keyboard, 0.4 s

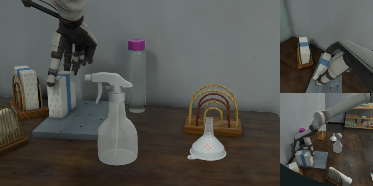R -237 263 1138, -25 97 4, 18 0 98, 136, tips 21 -12 176, 34 145 178, 9 146 178, -14 57 94, -30 55 84. Camera 400, 0 27 96, 100 1 0

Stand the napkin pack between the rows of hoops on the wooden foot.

> f14
